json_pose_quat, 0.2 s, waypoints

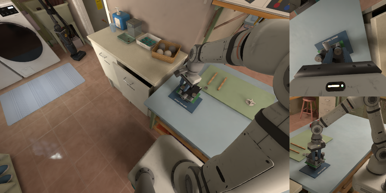R 404 291 131, 0 0 -100, 33 94 0, 31. Base. Camera -27 197 626, 38 37 -85, 69 -72 0
{"arm": {"position": [0.404, 0.291, 0.131], "rotation": [0.001, -0.168, -0.986, 0.000], "gripper": 0.031}, "base": [0.000, 0.000, 0.000]}

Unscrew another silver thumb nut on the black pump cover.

{"arm": {"position": [0.403, 0.291, 0.131], "rotation": [0.001, -0.421, -0.907, 0.000]}, "base": [0.000, 0.000, 0.001]}
